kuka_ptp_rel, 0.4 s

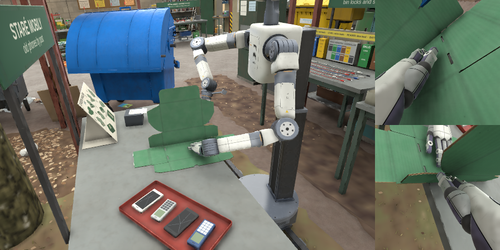R joints 83 26 -127 115 28 -38 66, 389 -9 849, -3 -6 -100, 53 85 -7, 29, tips 55 104 74, 27 142 99, 4 153 102, -17 144 98, -39 121 88. L joints 3 31 -8 82 83 -73 -87, 441 249 764, 7 -24 -97, -21 95 -24, 29, tips 56 -104 74, 27 -142 96, 4 -154 101, -18 -145 97, -40 -121 88. Torso joints 777. Base. Camera 543 1304 1499, -3 -89 -45, -100 6 -6

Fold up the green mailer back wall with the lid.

R: PTP_REL {A1 -13.15, A2 6.68, A3 3.56, A4 4.14, A5 -18.87, A6 -6.66, A7 6.81}
R: GRIP(29.2)
R: SET_index({index_x 0.9, index_y 0.8, index_z -1.0})
L: PTP_REL {A1 -0.04, A2 0.11, A3 -0.01, A4 0.72, A5 -0.11, A6 -0.09, A7 0.68}
L: GRIP(14.4)
L: SET_index({index_x -1.2, index_y 0.7, index_z 2.3})
